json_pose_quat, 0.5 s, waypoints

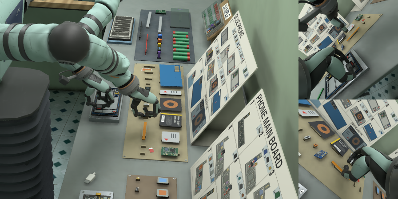R 515 -123 47, 0 1 -100, 100 4 0, 4, tips 15 28 90, 15 52 92, 5 36 62. L 370 -56 32, 0 1 -100, -100 0 0, 9, tips 15 -24 90, 15 -54 92, 5 -37 53. Base. Camera 530 -1356 853, -1 86 -52, 100 4 5
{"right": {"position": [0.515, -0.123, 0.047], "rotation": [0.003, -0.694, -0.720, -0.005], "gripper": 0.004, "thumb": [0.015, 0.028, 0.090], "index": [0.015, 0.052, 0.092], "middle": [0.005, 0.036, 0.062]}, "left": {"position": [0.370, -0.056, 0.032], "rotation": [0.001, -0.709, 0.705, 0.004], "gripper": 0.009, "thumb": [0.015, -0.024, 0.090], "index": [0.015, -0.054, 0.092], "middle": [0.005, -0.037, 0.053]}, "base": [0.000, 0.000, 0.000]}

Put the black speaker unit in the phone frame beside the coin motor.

{"right": {"position": [0.516, -0.123, 0.046], "gripper": 0.005, "middle": [0.006, 0.037, 0.061]}, "left": {"position": [0.368, -0.060, 0.032], "rotation": [0.000, -0.709, 0.705, 0.004], "gripper": 0.000, "thumb": [0.015, -0.028, 0.088], "index": [0.016, -0.049, 0.090]}}
